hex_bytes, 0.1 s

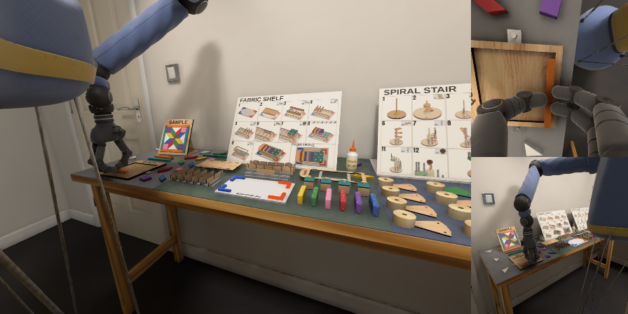R -466 229 752, 0 100 0, -43 0 -90, 5, tips 0 -15 159, 15 13 160, -15 13 160. Camera 254, -1 26 97, 100 5 0

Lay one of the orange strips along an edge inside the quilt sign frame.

8037FF835800800800FFF800800800800800800800800800
